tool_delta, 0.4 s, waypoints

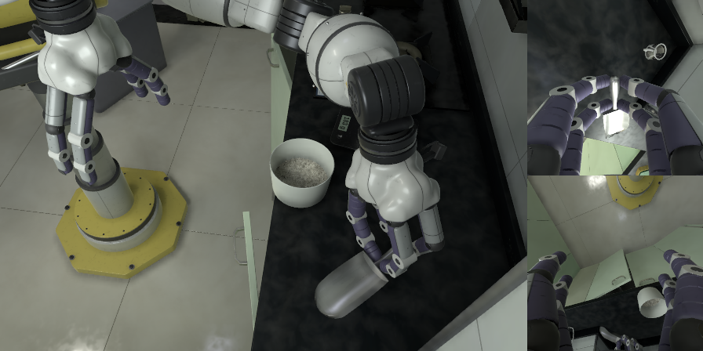R -301 580 560, 0 100 0, 45 0 89, 202, tips 29 -117 235, 29 116 235, -29 116 235, -29 -116 235. L 236 697 345, 22 94 -26, 43 -33 -84, 14, tips 30 19 233, 29 -21 234, -29 -17 234, -29 16 233. Camera 833, -1 80 60, 100 1 0

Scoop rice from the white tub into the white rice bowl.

R500500500 L532489419493515525486t500477489i500535483m500535482r500467484
